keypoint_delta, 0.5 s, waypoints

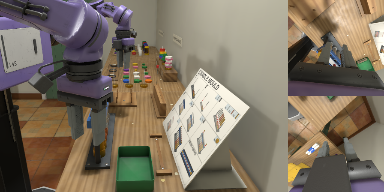R -108 243 413, 0 100 0, 91 0 -41, 42. L -88 244 1034, 0 100 -1, 76 -1 -64, 31. Base. Camera 498, 1 35 94, 100 -2 0

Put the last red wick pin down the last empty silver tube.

R500500500 L607499668500501502500501502 B500500500
